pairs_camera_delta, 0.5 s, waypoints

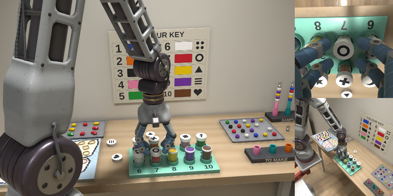R 24 146 835, 5 92 38, -100 7 -4, 35, tips 18 -25 146, 18 26 147, -18 25 146, -18 -25 147. Camera 537, -3 -92 -39

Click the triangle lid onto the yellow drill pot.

position x=-8 y=-60 z=+74 rotation rx=+0.3 ry=-0.1 rz=+0.3 grip=+2 thumb thumb_x=+0 thumb_y=+0 thumb_z=+0 index index_x=+0 index_y=+1 index_z=+0 middle middle_x=+0 middle_y=+1 middle_z=+0 ring ring_x=+0 ring_y=-1 ring_z=+0
